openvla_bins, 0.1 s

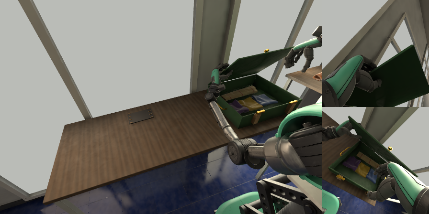R 627 -184 701, 12 84 53, -28 -48 83, 55, tips 15 12 125, 21 82 125, 4 82 125, -12 82 122, -27 84 110. L 398 -225 885, 86 -45 22, 49 86 -16, 24, tips 15 -27 124, 21 -67 125, 4 -66 125, -12 -67 122, -28 -68 109. Base. Camera 700, -8 -77 -63

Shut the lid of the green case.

128 128 128 128 128 128 148 128 128 128 128 128 128 128 128 128 128 128 128 128 128 128 130 133 126 134 127 131 58 128 128 128 128 128 128 128 128 128 128 128 128 128 128 128 128 128 128
